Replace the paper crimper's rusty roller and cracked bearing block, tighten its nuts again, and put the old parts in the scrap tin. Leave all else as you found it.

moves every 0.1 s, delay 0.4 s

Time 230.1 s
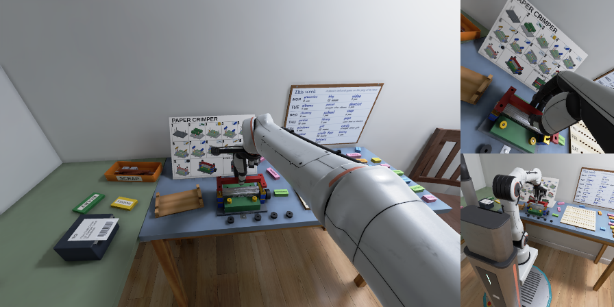C533 R511610382501600502491498600012t522549676i534582678m509582678r486560580l469559573e540535248

R502499499
R502499500
R501499501
hold
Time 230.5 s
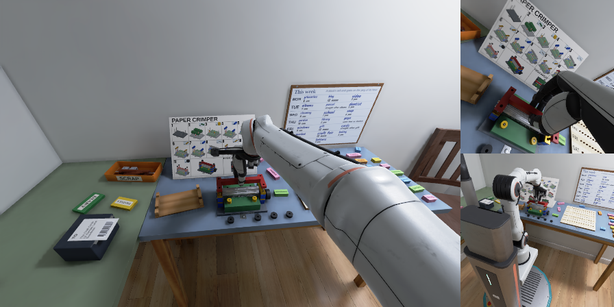C533 R511610382501600502491498600012t522549676i534582678m509583678r486560580l469559573e540535248

R500500500
R500500499
R500499499t503522493r500501499l500500499
hold
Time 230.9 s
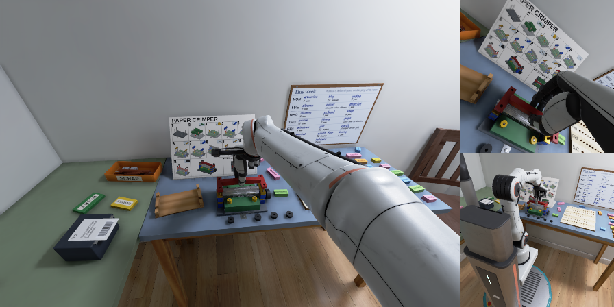C533 R511610382500600502491498600012t522549676i534582678m509583678r486560580l469559573e540535248

hold
hold
R501500499
R501502500500499500500
